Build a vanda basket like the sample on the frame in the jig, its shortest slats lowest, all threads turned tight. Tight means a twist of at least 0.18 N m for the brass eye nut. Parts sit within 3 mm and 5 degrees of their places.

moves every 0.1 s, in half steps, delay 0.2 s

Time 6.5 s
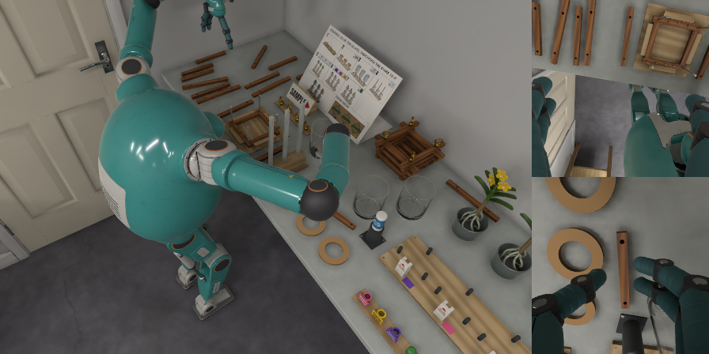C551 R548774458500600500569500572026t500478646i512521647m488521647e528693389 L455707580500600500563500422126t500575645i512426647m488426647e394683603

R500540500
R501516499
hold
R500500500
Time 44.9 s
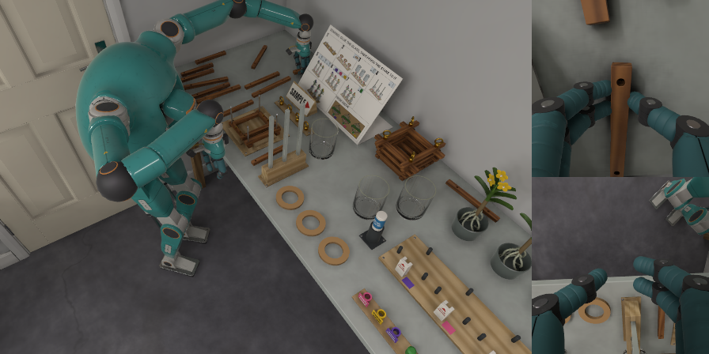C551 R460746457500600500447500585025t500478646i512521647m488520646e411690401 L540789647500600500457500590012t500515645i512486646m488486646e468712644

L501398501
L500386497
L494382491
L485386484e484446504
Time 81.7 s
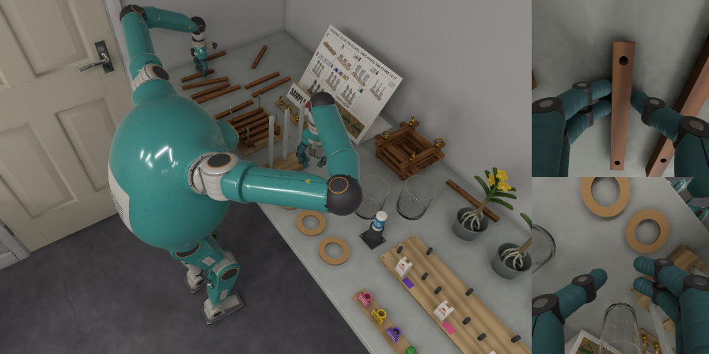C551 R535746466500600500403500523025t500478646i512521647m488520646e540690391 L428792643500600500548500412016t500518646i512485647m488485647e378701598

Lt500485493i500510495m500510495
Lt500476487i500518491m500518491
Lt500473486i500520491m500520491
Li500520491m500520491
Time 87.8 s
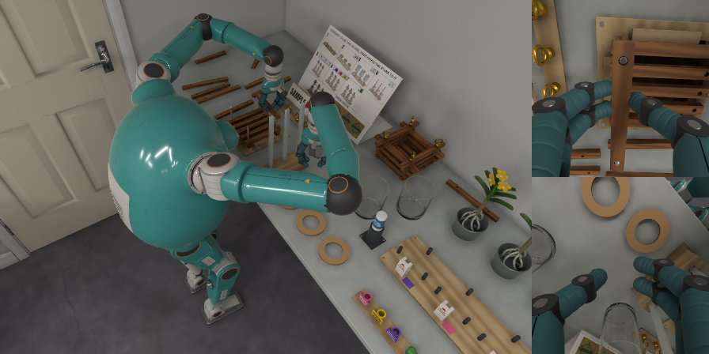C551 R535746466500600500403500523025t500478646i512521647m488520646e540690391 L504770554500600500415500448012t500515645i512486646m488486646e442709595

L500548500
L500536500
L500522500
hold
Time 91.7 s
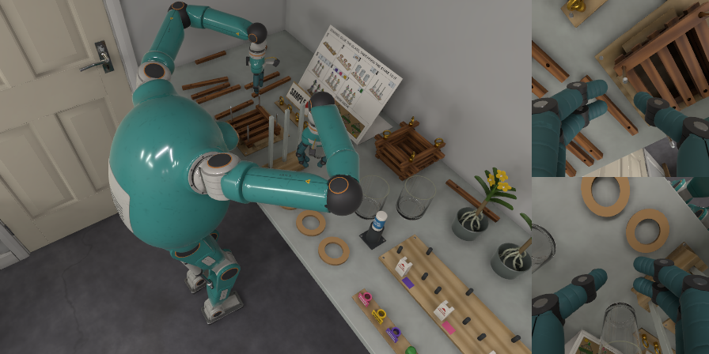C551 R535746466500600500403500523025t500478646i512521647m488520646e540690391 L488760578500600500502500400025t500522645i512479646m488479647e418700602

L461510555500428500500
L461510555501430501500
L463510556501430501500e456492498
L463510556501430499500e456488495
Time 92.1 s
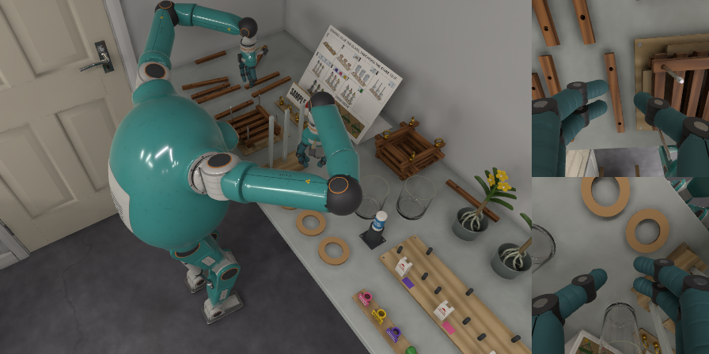C551 R535746466500600500403500523025t500478646i512521647m488520646e540690391 L480762590500600500553500415026t500522645i512479646m488479647e407699603

L461508555501430499500
L460510556501430501500
L460512556501430501500
L461510555501430499500
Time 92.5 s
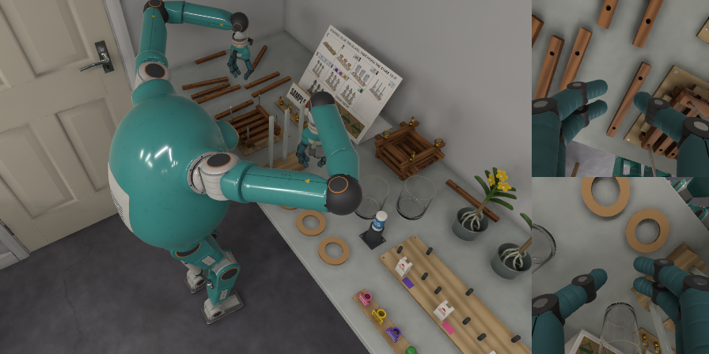C551 R535746466500600500403500523025t500478646i512521647m488520646e540690391 L472764602500600500589500454026t500522645i512479646m488479647e398697602

L461510555501428499500
L461508555500428500500
L460508556500430500500
L461510555500430500500
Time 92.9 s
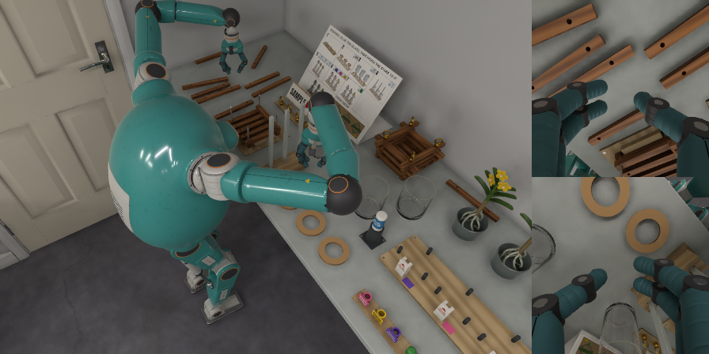C551 R535746466500600500403500523025t500478646i512521647m488520646e540690391 L463766614500600500600500506026t500522645i512479646m488479647e391697601

L461510555501430501500
L461510555503430500500
L461510555503430500500
L461510555500430500500
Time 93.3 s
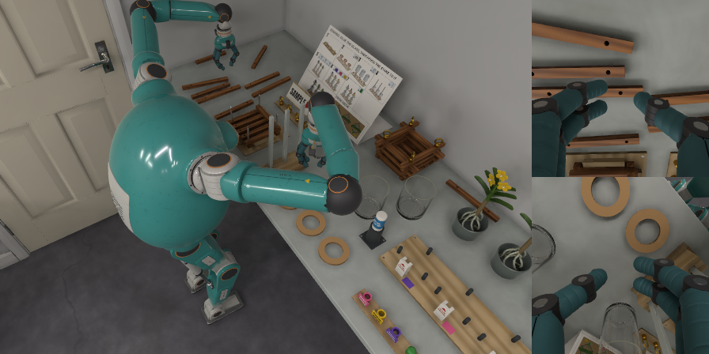C551 R535746466500600500403500523025t500478646i512521647m488520646e540690391 L455768626500600500583500556026t500522645i512479646m488479647e387697600

L463508556500430500500
L461508555501430499500e496496499
L463510553503430500500
L461508555501430501500
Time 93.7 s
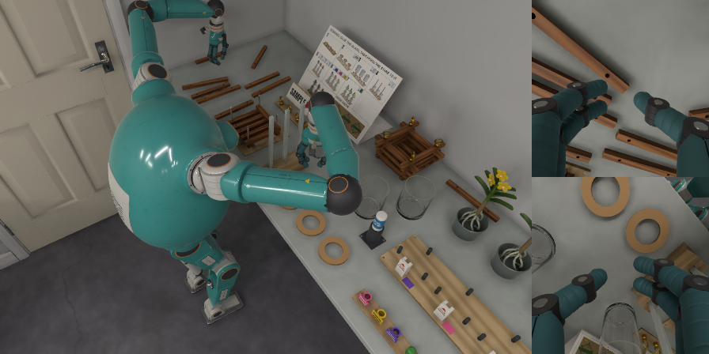C551 R535746466500600500403500523025t500478646i512521647m488520646e540690391 L447770639500600500542500591026t500522645i512479646m488479647e385697600

L461510555500430500500
L463510553501430499500
L466510548503436500500
L469508545501444501500
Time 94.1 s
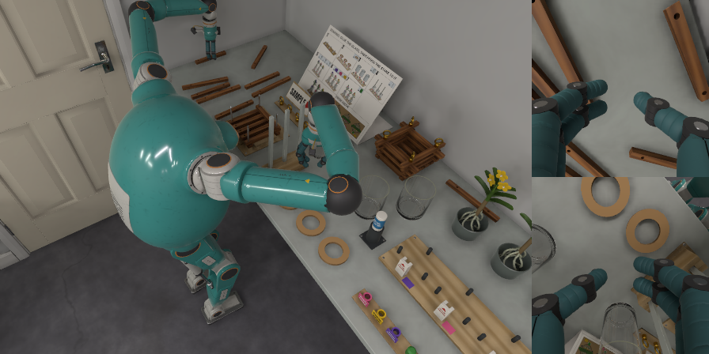C551 R535746466500600500403500523025t500478646i512521647m488520646e540690391 L439772651500600500490500600026t500522645i512479646m488479647e386699600

L473506538500452500500
L479506530500462500500
L484504521503472500500
L490502513503482500500
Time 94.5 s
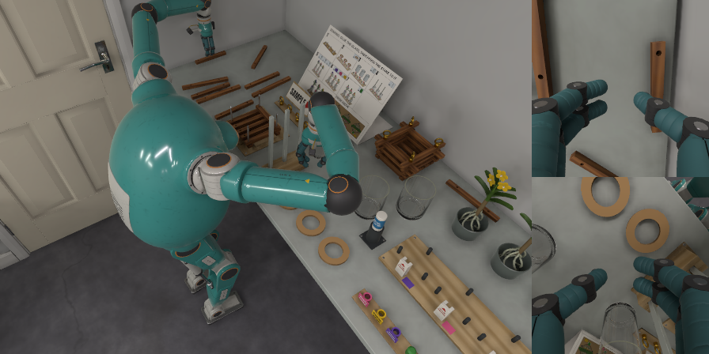C551 R535746466500600500403500523025t500478646i512521647m488520646e540690391 L433774659500600500455500589026t500522645i512479646m488479647e389701601

L496500507500490500500
hold
hold
L500500500
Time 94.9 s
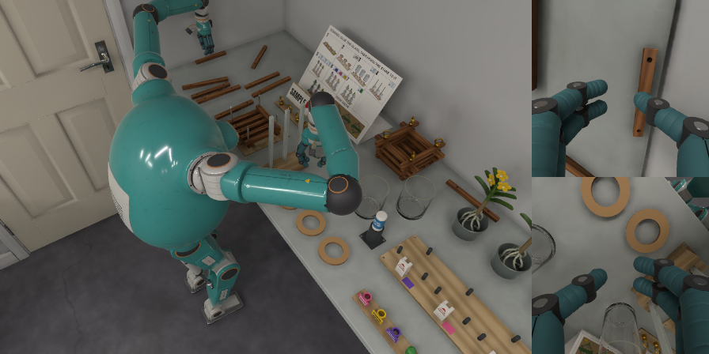C551 R535746466500600500403500523025t500478646i512521647m488520646e540690391 L432774661500600500447500585026t500522645i512479646m488479647e389702601

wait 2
Lt500512500
Lt500524502
Lt500525501
Lt500524499
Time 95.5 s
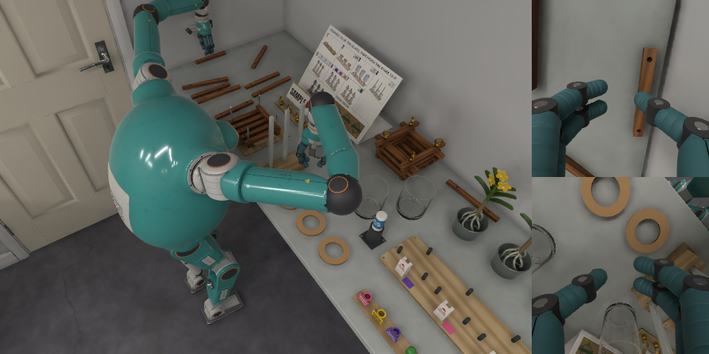C551 R535746466500600500403500523025t500478646i512521647m488520646e540690391 L432774661500600500447500585032t500528646i512479646m488479647e389702601

Lt500518499
Lt500513499
Lt500509499
Lt500505500
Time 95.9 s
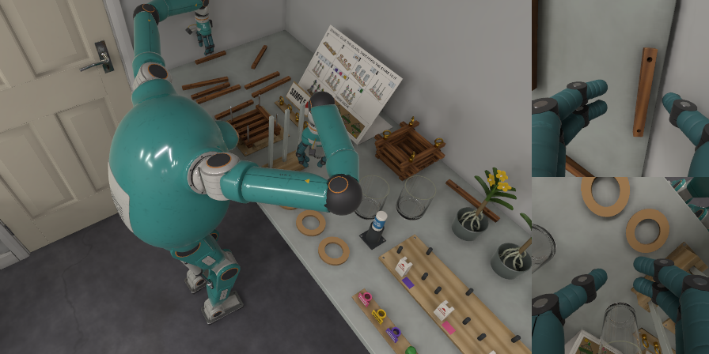C551 R535746466500600500403500523025t500478646i512521647m488520646e540690391 L432774661500600500447500585060t500557646i512479646m488479647e389702601

hold
Lt500501500
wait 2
L507510504
L517524509
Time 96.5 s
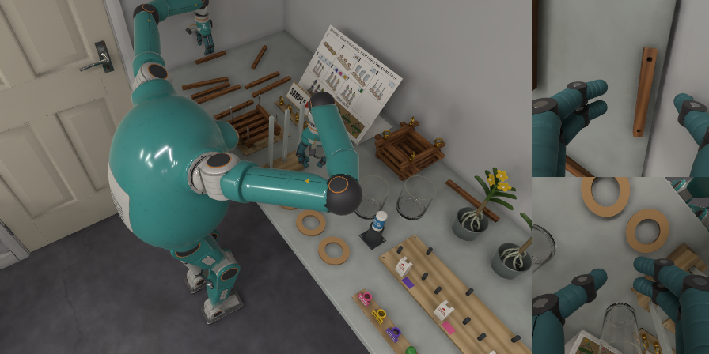C551 R535746466500600500403500523025t500478646i512521647m488520646e540690391 L432774661500600500447500585067t500563646i512479646m488479647e389702601

L525546514
L528560517
L521560513
L508550506
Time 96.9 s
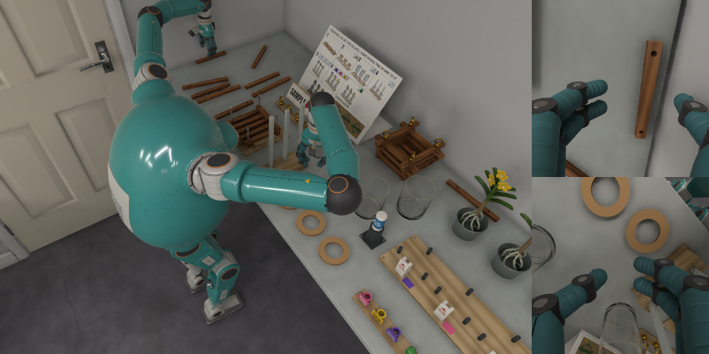C551 R535746466500600500403500523025t500478646i512521647m488520646e540690391 L436781663500600500447500585067t500563646i512479646m488479647e397708603

L500534500
L499522499501502501500
L500510500
L500504500500500500500
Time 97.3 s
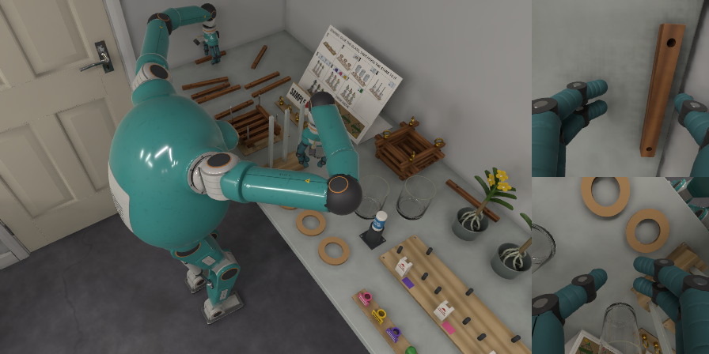C551 R535746466500600500403500523025t500478646i512521647m488520646e540690391 L438791665500600500447500585067t500563646i512479646m488479647e400712604

L500500500
hold
Lt500489500i500504500m500504500
Lt500471502
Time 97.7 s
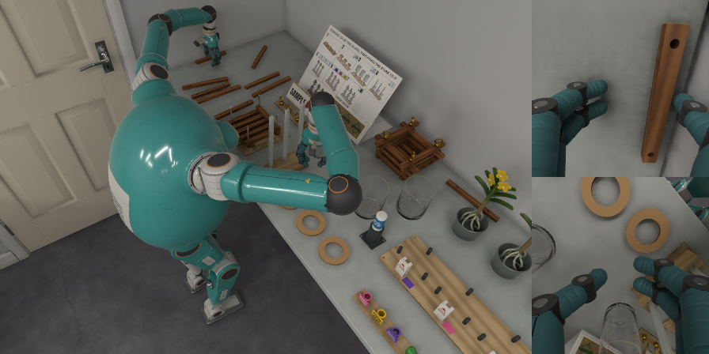C551 R535746466500600500403500523025t500478646i512521647m488520646e540690391 L438791665500600500447500585067t500563646i512479646m488479647e400713604

Lt500471501m500504500
Lt500475500i500502500
Lt500478498
Lt500484498
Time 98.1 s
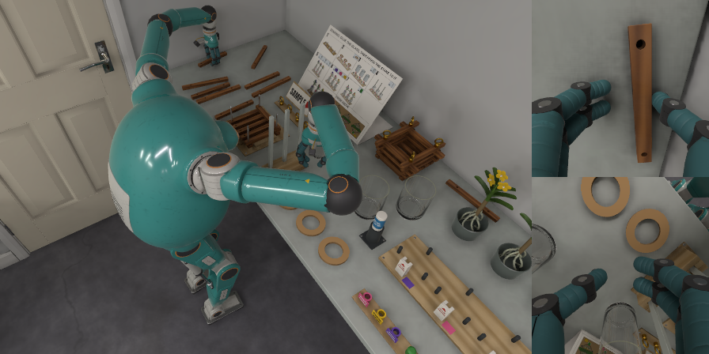C551 R535746466500600500403500523025t500478646i512521647m488520646e540690391 L438791665500600500447500585033t500534647i512483646m488483647e400713604

Lt500490499
Lt500494499
Lt500493499i500501500
Lt500493499
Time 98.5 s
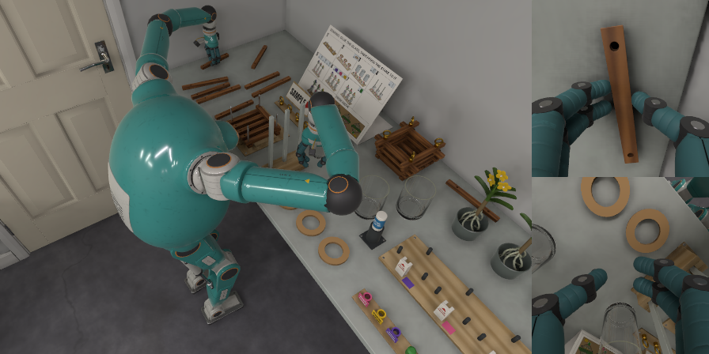C551 R535746466500600500403500523025t500478646i512521647m488520646e540690391 L438791665500600500447500585018t500519646i512483647m488484647e400713604

Lt500494499i500502500
Li500504500
Lt500499500i500505499
Lt500501500i500507498
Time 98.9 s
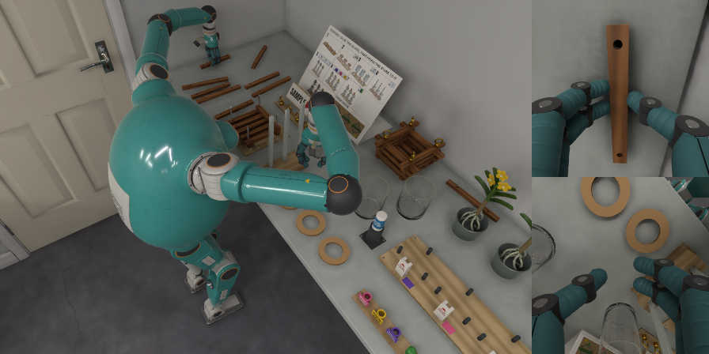C551 R535746466500600500403500523025t500478646i512521647m488520646e540690391 L438791665500600500447500585015t500515646i512482648m488483647e400713604

L500502500t500503499i500507496m500502499
L500504500
L500504500
hold
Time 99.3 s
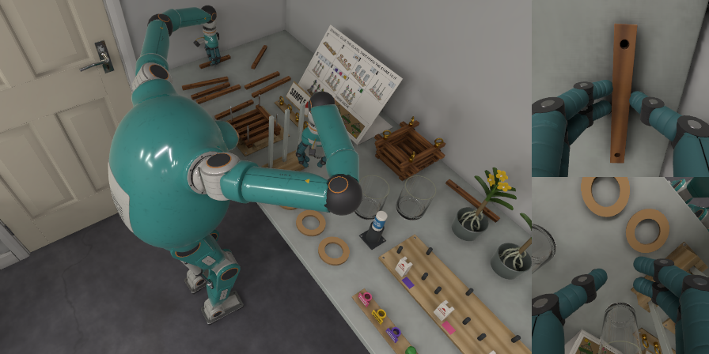C551 R535746466500600500403500523025t500478646i512521647m488520646e540690391 L438792665500600500447500585016t500519645i512487645m488484646e400713604

Lt500497500i500494503m500499500
Lt500495501i500492504m500499501
Lt500501500i500497501m500503500
Lt500497498i500505498m500503499
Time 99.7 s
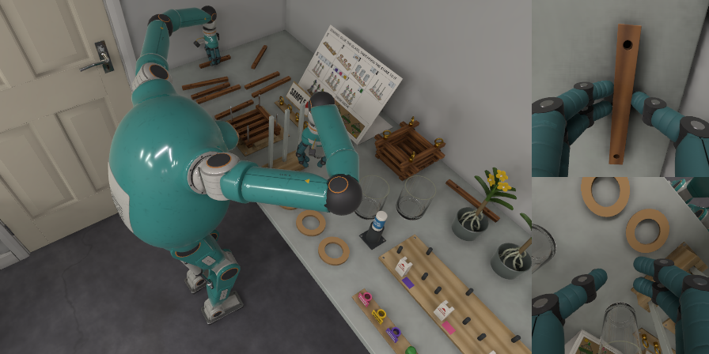C551 R535746466500600500403500523025t500478646i512521647m488520646e540690391 L438792665500600500447500585017t500517646i512483647m488484646e400713604

Lt500487494i500513495m500512496
Lt500476488i500519492m500517492
Lt500475487i500519492m500519491
Li500519492m500519491
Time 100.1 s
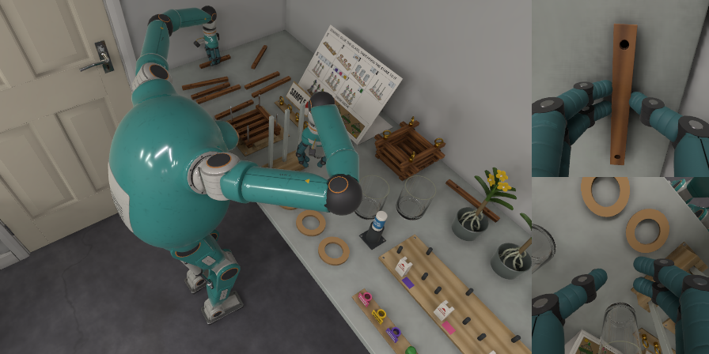C551 R535746466500600500403500523025t500478646i512521647m488520646e540690391 L438792665500600500447500585013t500516644i512486646m488486646e400713604

Lt500476488
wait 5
L500498500
L500488500
L500476500
L500466500
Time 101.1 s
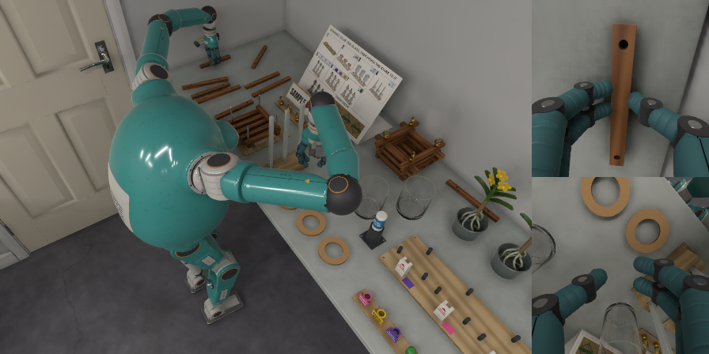C551 R535746466500600500403500523025t500478646i512521647m488520646e540690391 L438792664500600500448500585012t500515644i512486646m488486646e400712604

L501460496500502500500e493472499
L506466480500508500500
L510472459500514500500
L516474434500524500500
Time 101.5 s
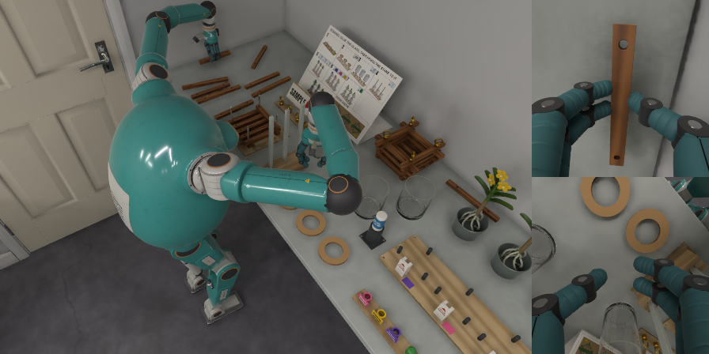C551 R535746466500600500403500523025t500478646i512521647m488520646e540690391 L438784664500600500449500586012t500515644i512486646m488486646e397707603

L523470412499534499500
L526470398499540499500
L526470393499540501500
L528470391499542501500
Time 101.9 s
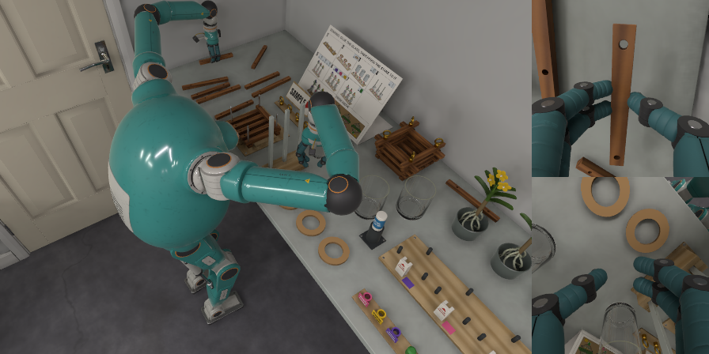C551 R535746466500600500403500523025t500478646i512521647m488520646e540690391 L442778648500600501467499595012t500515644i512486646m488486646e386699600

L529470390497542500500
L528472388497542500500
L528472391497542500500t500477489i500520491m500520491
L529470390497540500500
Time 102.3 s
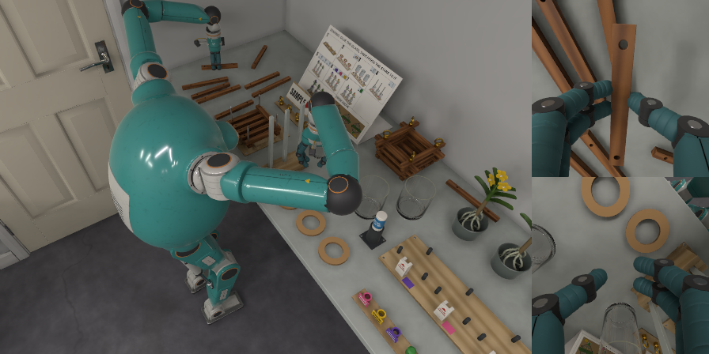C551 R535746466500600500403500523025t500478646i512521647m488520646e540690391 L447772624500600501498499600012t500515644i512486646m488486646e380694597

L529470390497540500500
L528470391497542500500
L528472391499542501500
Re500500500 L529472390499542501500e535494510
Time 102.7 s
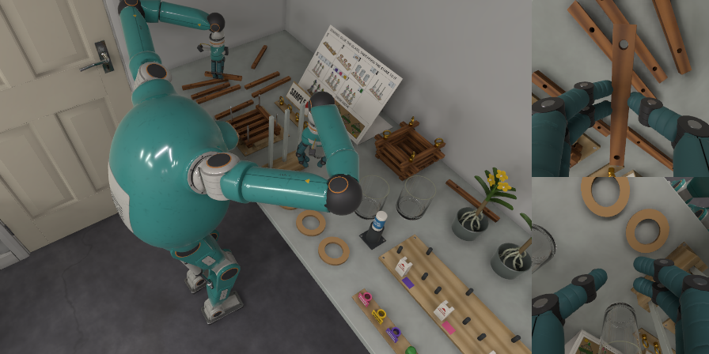C551 R535746466500600500403500523025t500478646i512521647m488520646e540690391 L453765600500600501529499596012t500515644i512486646m488486646e380692597

L529470390497540500500
L528470388497540500500
L528472388497542500500
L528474388499542499500
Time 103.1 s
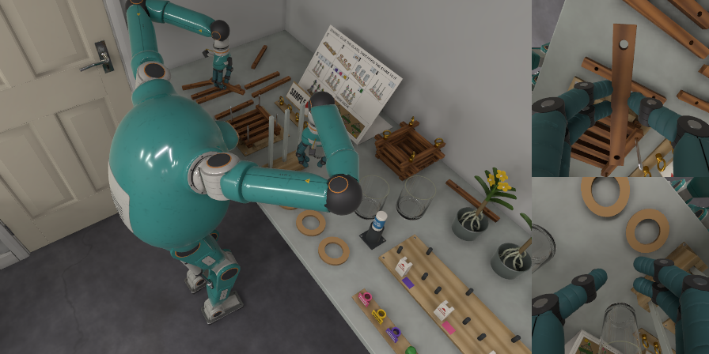C551 R535746466500600500403500523025t500478646i512521647m488520646e540690391 L458759576500600501557500582012t500515644i512486646m488486646e390692599

L528480391500540500500
L523496404499536501500e599496501
L520512424497528500500e583502496
L512522455497516500500
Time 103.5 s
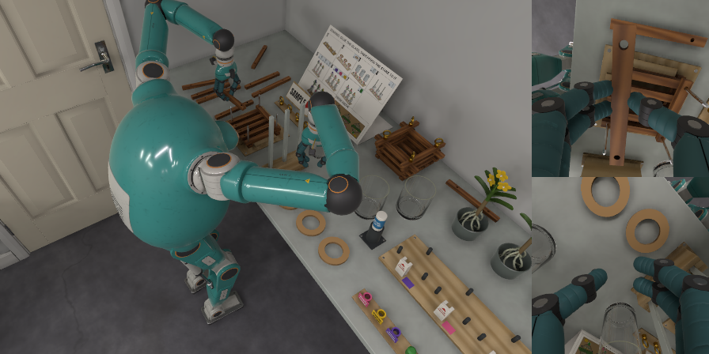C551 R535746466500600500403500523025t500478646i512521647m488520646e540690391 L464755552500600501579499561012t500515644i512486646m488486646e411692601

L504524482497508500500
L501516496
L499506499500500500500
hold
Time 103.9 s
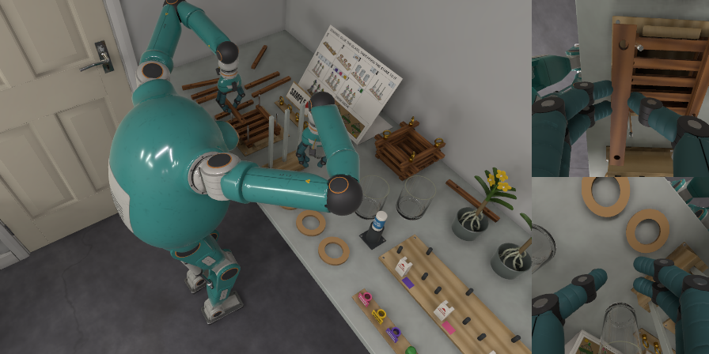C551 R535746466500600500403500523025t500478646i512521647m488520646e540690391 L466759544500600500586500552012t500515644i512486646m488486646e418694601

hold
L508504503
L514508506
L518510507499498501500
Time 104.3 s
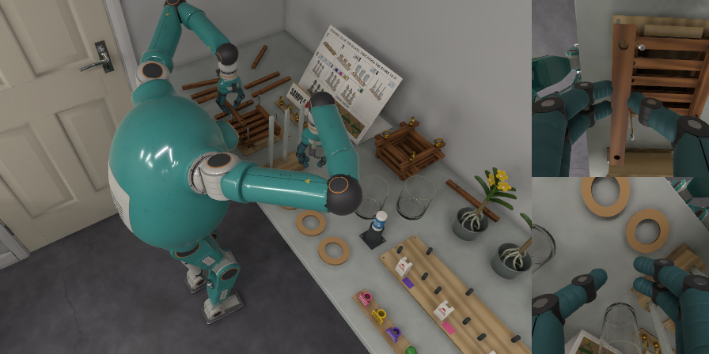C551 R535746466500600500403500523025t500478646i512521647m488520646e540690391 L466759544500600500586500552012t500515644i512486646m488486646e419694601

L521512507
L518512504
L511512503
L506508503500500500500
